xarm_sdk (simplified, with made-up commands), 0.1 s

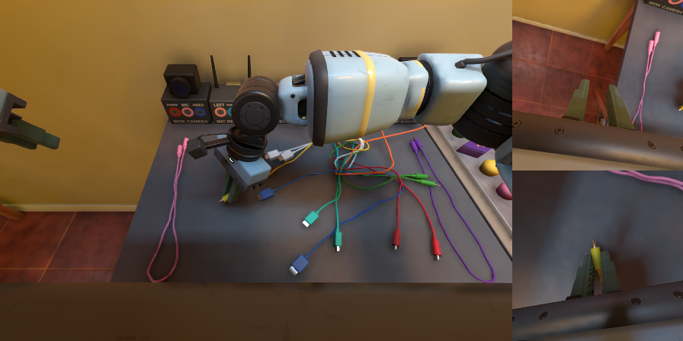R 406 56 37, -20 28 -94, 81 59 0, 11. L 419 348 187, 35 0 -94, 1 -100 1, 25. Base. Head 0 55. Camera 193 0 431, 57 0 -82, 0 -100 0
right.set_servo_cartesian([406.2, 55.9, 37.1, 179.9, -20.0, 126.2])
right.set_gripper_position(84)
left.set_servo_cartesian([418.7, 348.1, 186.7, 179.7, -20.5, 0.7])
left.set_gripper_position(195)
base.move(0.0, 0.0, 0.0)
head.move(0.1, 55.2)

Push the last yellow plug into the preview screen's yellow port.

right.set_servo_cartesian([410.6, 46.1, 82.9, 179.8, -20.0, 122.8])
right.set_gripper_position(1)
left.set_servo_cartesian([418.5, 348.0, 186.1, 179.7, -20.5, 0.7])
base.move(0.2, 0.0, 0.0)
head.move(0.0, 55.2)
